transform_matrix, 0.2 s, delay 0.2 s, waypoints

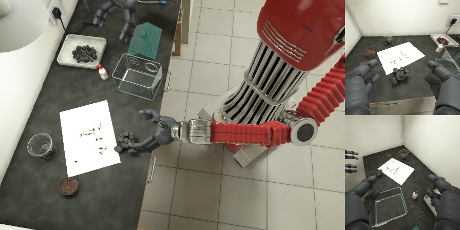R 660 -371 1062, 79 26 -56, 31 -95 0, 109, tips 18 -62 146, 18 63 147, -18 63 147, -18 -63 147. L 781 -24 947, 54 -68 -50, -78 -63 0, 107, tips 18 61 147, 18 -61 146, -18 -61 146, -18 61 146. Camera 887 331 1808, -24 -35 -90, -81 59 -1
right matrix: 0.535 0.310 0.786 0.660 0.174 -0.951 0.257 -0.371 0.827 -0.001 -0.562 1.062; gripper: 0.109; thumb: 0.018 -0.062 0.146; index: 0.018 0.063 0.147; middle: -0.018 0.063 0.147; ring: -0.018 -0.063 0.147
left matrix: 0.314 -0.779 0.543 0.781 -0.388 -0.627 -0.675 -0.024 0.867 0.001 -0.499 0.947; gripper: 0.107; thumb: 0.018 0.061 0.147; index: 0.018 -0.061 0.146; middle: -0.018 -0.061 0.146; ring: -0.018 0.061 0.146

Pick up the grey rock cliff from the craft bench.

right matrix: 0.536 0.302 0.788 0.660 0.169 -0.953 0.250 -0.371 0.827 -0.001 -0.562 1.012; thumb: 0.018 -0.063 0.146
left matrix: 0.309 -0.787 0.535 0.781 -0.388 -0.617 -0.684 -0.024 0.868 0.004 -0.496 0.897; thumb: 0.018 0.062 0.147; index: 0.018 -0.062 0.146; middle: -0.018 -0.062 0.146; ring: -0.018 0.062 0.146
